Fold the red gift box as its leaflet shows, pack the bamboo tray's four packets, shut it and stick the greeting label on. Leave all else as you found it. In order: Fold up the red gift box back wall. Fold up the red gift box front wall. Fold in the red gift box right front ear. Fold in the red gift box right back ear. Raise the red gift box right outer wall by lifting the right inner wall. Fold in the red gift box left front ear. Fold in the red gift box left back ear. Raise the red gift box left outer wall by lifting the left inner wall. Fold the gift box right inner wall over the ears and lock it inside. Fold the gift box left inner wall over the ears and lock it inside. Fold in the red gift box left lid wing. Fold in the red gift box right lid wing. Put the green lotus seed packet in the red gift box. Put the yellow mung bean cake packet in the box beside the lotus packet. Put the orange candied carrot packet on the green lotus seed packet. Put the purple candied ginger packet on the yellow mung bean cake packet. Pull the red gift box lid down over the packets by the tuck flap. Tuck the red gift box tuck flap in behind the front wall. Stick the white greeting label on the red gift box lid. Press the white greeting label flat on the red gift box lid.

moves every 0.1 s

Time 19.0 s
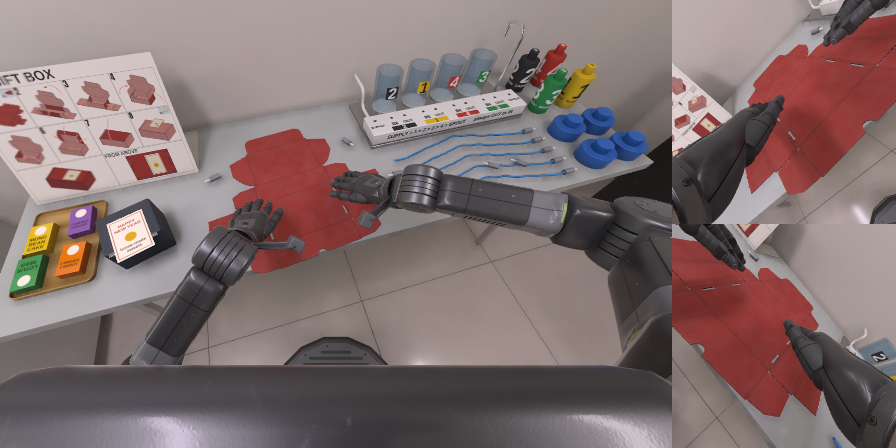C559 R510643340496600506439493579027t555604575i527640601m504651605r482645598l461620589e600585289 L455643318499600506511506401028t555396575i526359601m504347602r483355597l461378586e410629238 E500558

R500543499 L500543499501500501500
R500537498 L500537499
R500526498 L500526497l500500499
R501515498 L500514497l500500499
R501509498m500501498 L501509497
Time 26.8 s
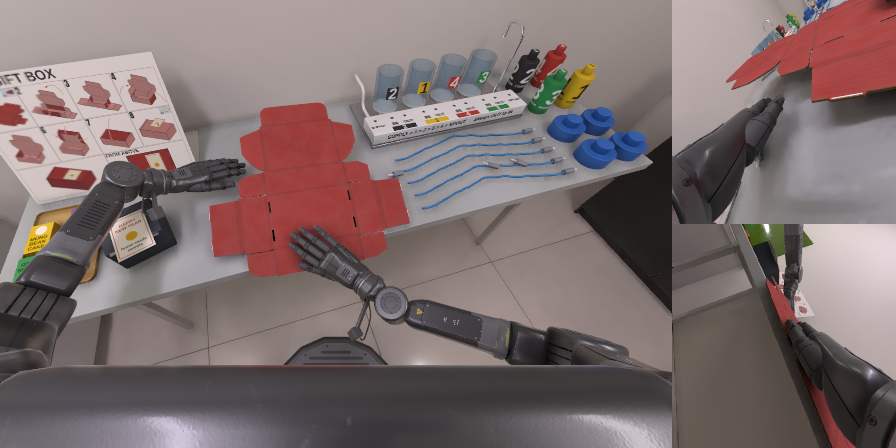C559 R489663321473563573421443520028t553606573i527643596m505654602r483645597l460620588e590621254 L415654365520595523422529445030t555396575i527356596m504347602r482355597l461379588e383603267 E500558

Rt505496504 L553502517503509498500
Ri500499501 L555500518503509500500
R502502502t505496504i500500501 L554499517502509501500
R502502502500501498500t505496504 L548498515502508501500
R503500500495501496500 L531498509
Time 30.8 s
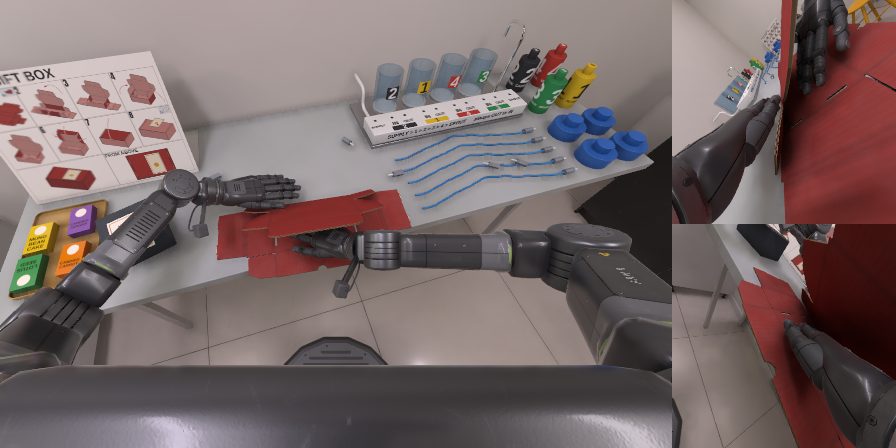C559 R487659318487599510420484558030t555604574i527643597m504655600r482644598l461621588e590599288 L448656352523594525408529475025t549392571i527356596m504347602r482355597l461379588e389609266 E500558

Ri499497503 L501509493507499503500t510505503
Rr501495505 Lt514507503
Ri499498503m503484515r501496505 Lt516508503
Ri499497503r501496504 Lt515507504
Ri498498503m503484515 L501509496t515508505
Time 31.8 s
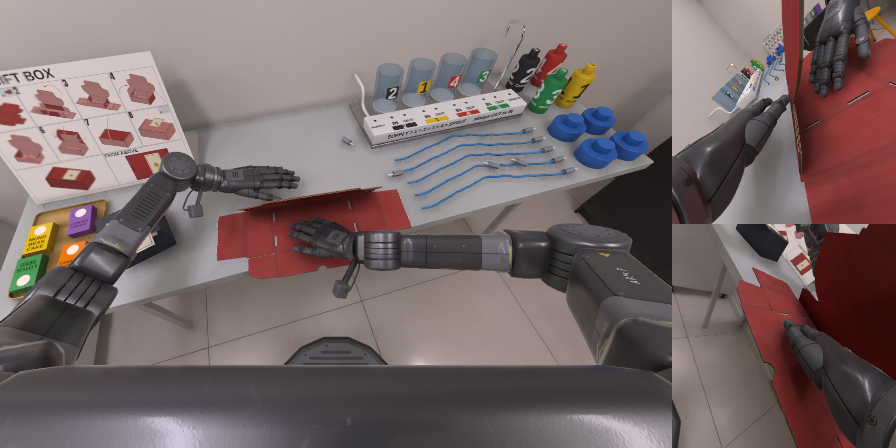C559 R487659318487599510420483558029t555604574i527642598m505654602r483643600l461621588e589599288 L447652358529595510409531473035t565402577i527356596m504347602r482355597l461379587e393607274 E500558

Ri499500500r500498500 L489490526498494497500t505504501
Rr500498499 L482496522500492499500t500501500
Ri499496504r499498499 L471500513501492500500t498499500l499500500
R503510497i500499500r499497501 L462503505501491501500t497497498
R502506498i500500499m502482516r499499500 L455504498500491502500t496498500l500500499
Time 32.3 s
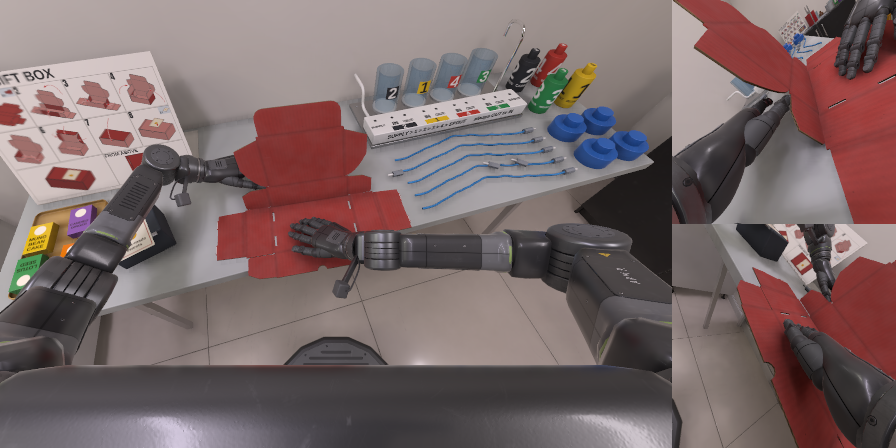C559 R487659318487599510420484558030t555604574i526642599m505654601r482642598l461621588e589599288 L435651365529595513414532461036t565402577i527356596m504347602r482355597l460379587e393605277 E500558

R500502499 L450503493500490502500t494495497l500498498
R498499500i500500498m501483516r500499501 L445500488499488502500t492495498e473492476
R497497500i500501497r500500502 L444496483499487502500t493495498e470489470
R497493500i501502496m501485513r500501501 L448491479499486502500l500500499
R497489500r500501501 L460485473499488502500l500500499
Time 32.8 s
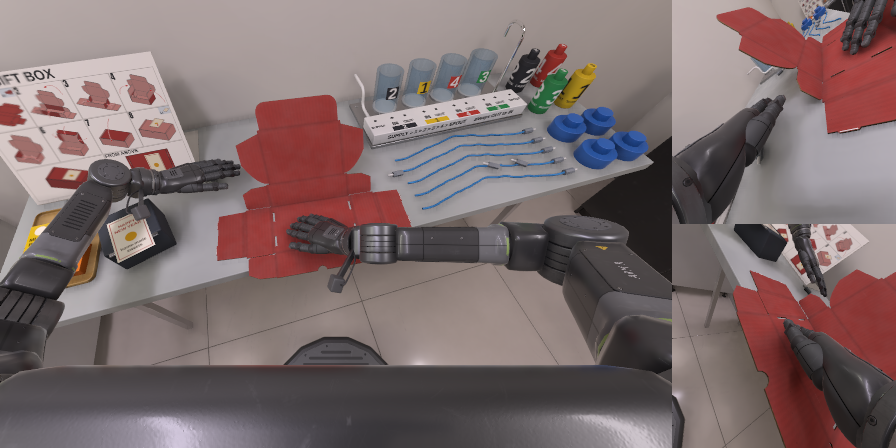C559 R486656319489599508420487559025t555604574i526641601m505646610r482643599l461621587e588597290 L409650358523596517423529443030t556397575i527356596m504347602r482355597l460378587e381601265 E500558

R498484500m501491507 L481475464498493502500
R500480499m501495504r500502499 L498466456498498502500t500500499l500500499
R502478499m500502498 L509460451498500502500l500501500
R505481492501500500500m499512490 L512465458499501502500l499497496
R510491476503500503500m499513488e514504489 L509478474499501501500l499496495
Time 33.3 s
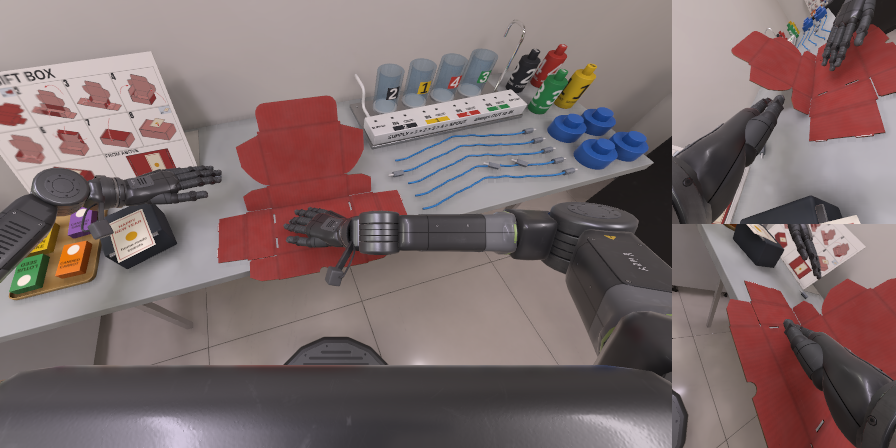C559 R486648317491599507420488559025t555604574i526641600m505646609r482645598l461622587e588593293 L408635339519597516424525440030t556396574i527356596m504347602r482355597l461381590e366587245 E500558

R514502460504500505500e522516474 Ll499496495e494488494
R515510453504500507500m500504495e524523463 L502499499
R514515453505500509500m500502498e524526455
R513521456508500511500 L501499500
R513526458509499513500l500500499
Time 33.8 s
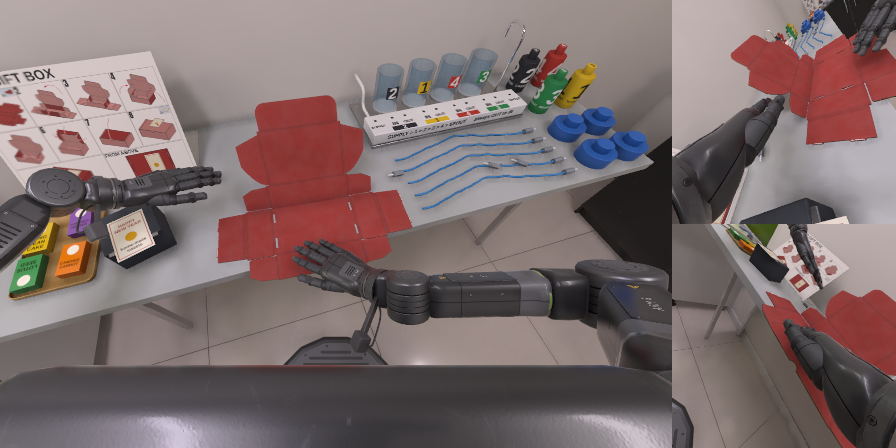C559 R492654296477596517423471557029t555604574i526641600m505653602r482645598l461622587e600603275 L408634338519597515424525440030t556396574i527356596m504347602r482355597l461380589e364584243 E500558

R512528459510499514500
R511527465509499512500l499502498
R506517478
R503506493502499502500
hold
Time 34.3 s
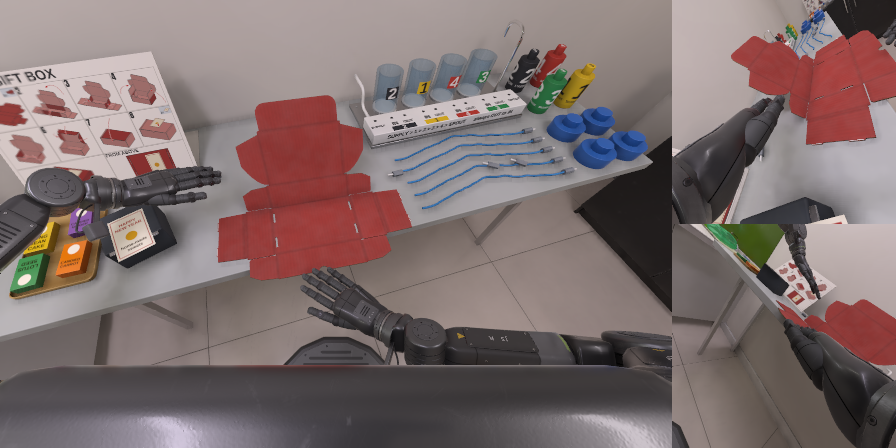C559 R494662285464590526427456552028t555604574i526641600m505653602r482645598l460622586e606611251 L408634338519597516424525440030t556396574i527356596m504347602r482355597l461380589e364584244 E500558

R501500502
hold
hold
hold
R501500500
hold
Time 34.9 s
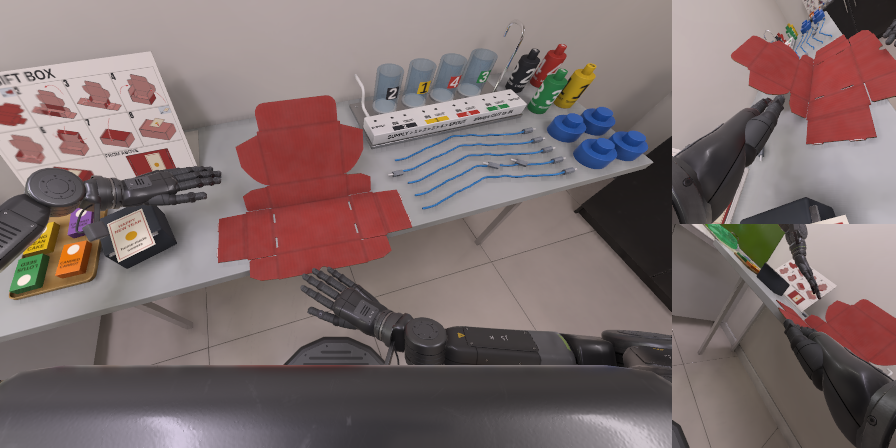C559 R495662285465590525427456552029t555604574i526641600m505653602r482645598l460622586e606610251 L408634338519597515424525440030t556396574i527356596m504347602r482355597l461380589e364584244 E500558

hold
hold
Lt500500501i499502503
Lt501506506i494518517m500516513r500505505l500501500
Lt498519512i490549530m499560524r501538522l501513509
Lt489533513i491578527m501598499r505585512l508553514
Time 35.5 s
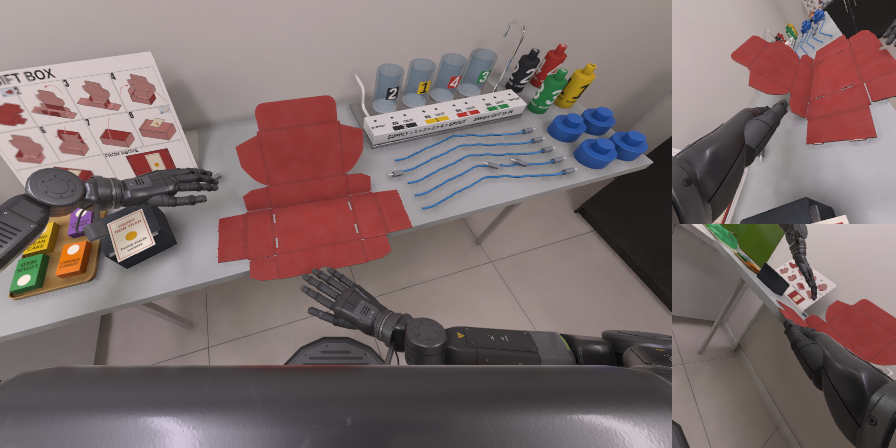C559 R495662285465590525427456552029t555604574i526641600m505653602r482645598l460622586e606610251 L408634338519597515424525440007t555407584i519386620m503383624r483376613l461387595e364584244 E500558

Lt476543506i496576512m502591465r507597471l515577488
Lt471540496m502552450r506566448l514565462
Lt478528494i501519497l512530458
Lt488515495i500505499r501502483l506504476
Lt494504496i500502499m501500496r500500496l501500493
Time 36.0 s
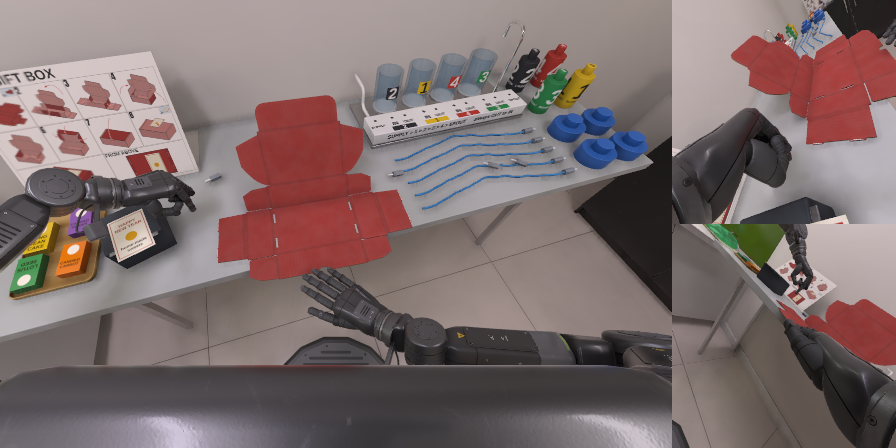C559 R495662285465590525427456552029t555604574i526641600m505653602r482645598l460622586e606610251 L408634338519597515424525440000t524453582i517448626m506457575r490460567l478461561e364584244 E500558

L510499500499500500500t497504498i500504499l500500498
L531499500497502500500i500504499r500500499l500500499
L552498499496503500500i500504499
L563498499495504499500t499501500i500502500
L565498498495504499500
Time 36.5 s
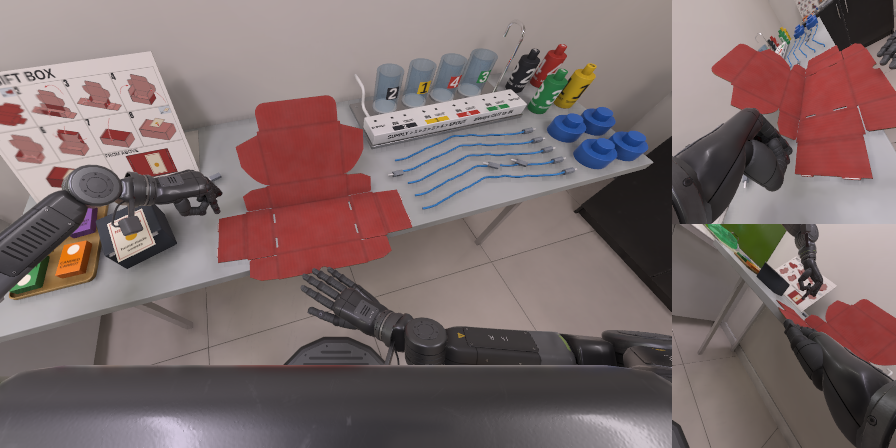C559 R495662285465590525427456552029t555604574i526641600m505653602r482645598l460622586e606610251 L427634337520597509422522442000t521456580i517453624m507456574r490460566l478461560e367588249 E500558

L565498498495504499500
L564498498495504499500
L562498499495504499500
L561501500496504499500
L560508504497503499500
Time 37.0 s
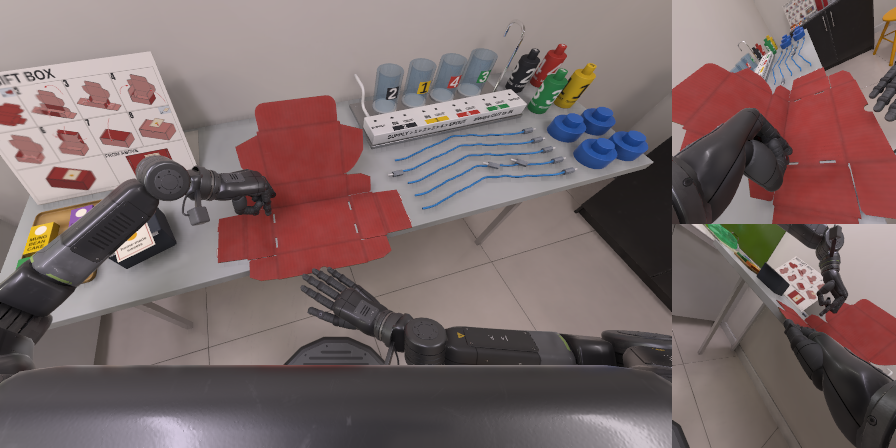C559 R494662285465590525427456552029t555604574i526641600m505653602r482645598l460622586e606610251 L458634336522598500418518445000t521456580i517453624m507456574r490460566l478461560e378599262 E500558

R502504500501500501500 L553517508498502499500
R503514499501500502500 L544525512499501500500
R503523498501499502500e497507485 L532530511
R502523501501499502500e495507488 L518529507
R500516507 L506526503
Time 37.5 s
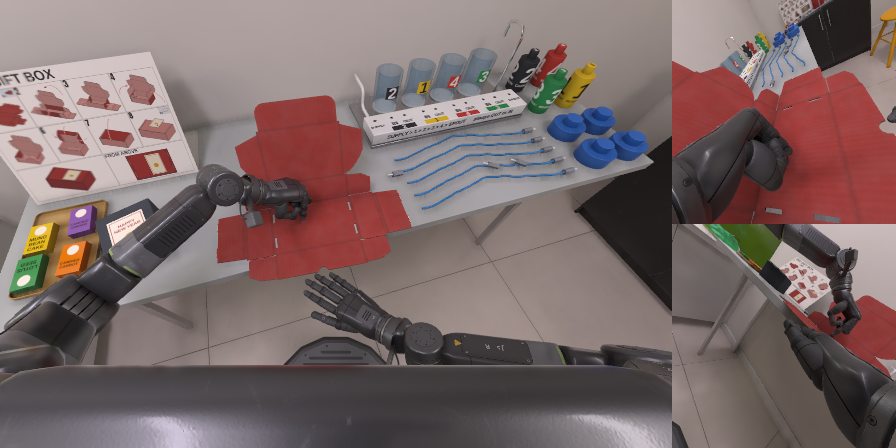C559 R495670285462589527428453551029t555604574i526641600m505653602r482645598l460622586e604613246 L474647340522598498417517446000t521456580i517453624m507456574r490460566l478461560e392609271 E500558

R498507513501500501500 L500521501
R496498516500501500500 L499516500
R496487511500503499500 L498514499i500498501
R495479506499505499500 Li500498501
R494474504498508498500r501500500
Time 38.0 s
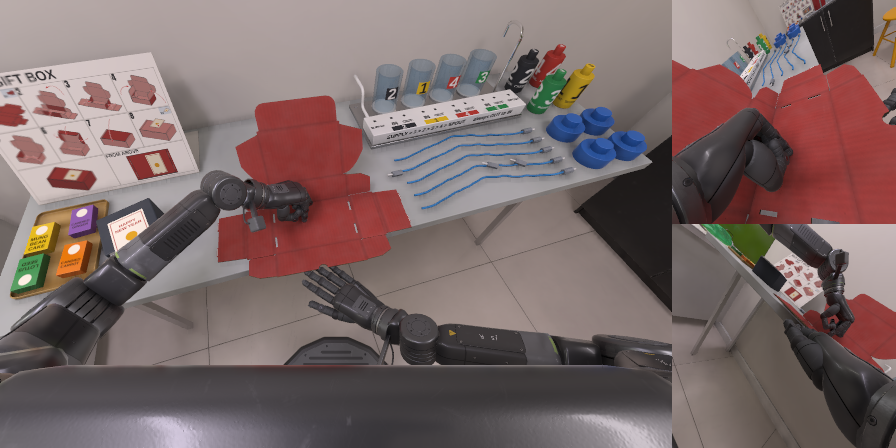C559 R494667290464589528430454554028t555604574i526641600m505653603r483643600l460622586e603613251 L475649341523597500418520446000t521456580i518456623m507456574r490460566l478461560e394611271 E500558

R492474506498510498500r500500499 Li499496501
R491474509498511497500m499501498r500500499l500501498
R490475513498511497500r499502497e486507513
R490477517498511497500m498503496r498504495l500502497e484507517 L498513498i499495502
R491479521496509496500m498503497r498505494e482506521 Li499495502
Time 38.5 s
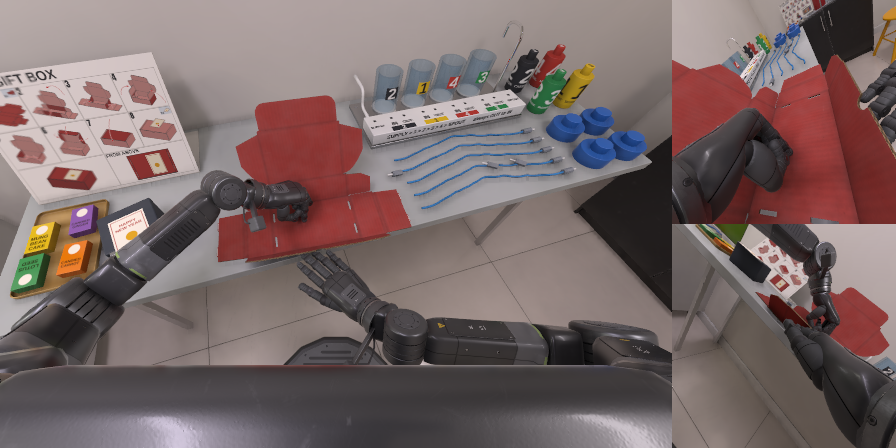C558 R490656294473592529438461568027t555604574i526641600m506651604r484640602l461621588e598615257 L475649342523597500418520446000t521457581i518456623m507456574r490460566l478461560e394611271 E500558

R492480524493507494500m497503497r497506494e481502528 Li499494502
R494482526490505491500m497503497r497506494l500502497e480497536 Li499493502
R495484526488503490500i500500499m497504496r497506493e479492540 Li499492502
R496488526487502488500m498503496r497507492e479489541 Li499493502
R497492526486501488500r497506493
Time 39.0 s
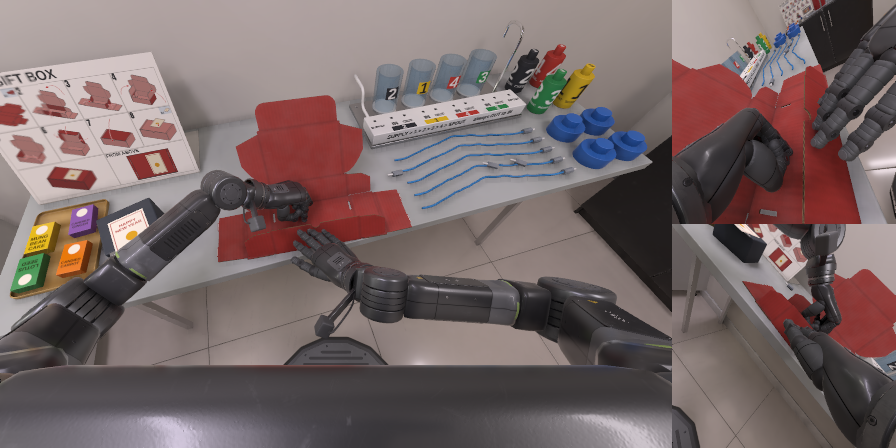C558 R488650304490599513438484577028t555604574i526639602m503655600r483644598l461621588e589614273 L475649341523597500418519446000t521457580i518456623m507456574r490460566l478461560e394611271 E500558

R498495520489500491500i501504495m500499500r496505494l499502497 Li498492503
R501500503499500500500m500497503r498501498 Li498491503
R504505487510501508500m499502497r501497503
R506511476515500513500m499503495r502497504 Li498489503
R507514473515498513500i500503496m499504494 Li498488503
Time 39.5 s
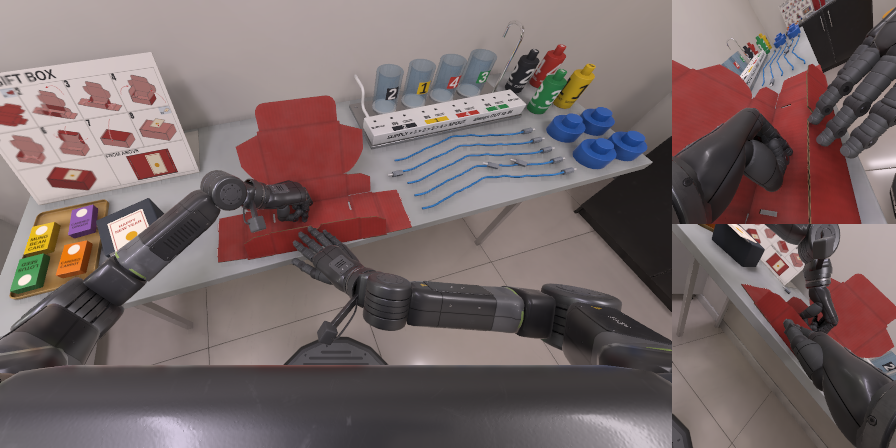C559 R489650301483596522439472574027t555604574i527640601m504652605r482648593l461621588e590614270 L475649341523597500418519446000t521456580i518455624m507456574r490460566l478461560e394611271 E500558

R508515471511495510500m500501498r501499502e526505458 Li497487503
R510515470508493508500m501500500r501497504e525498466 Li498488503
R512514469505491505500r502496505
R512511473503491503500m501500499r502495506
R508506484501494502500r500497503 Li498487503
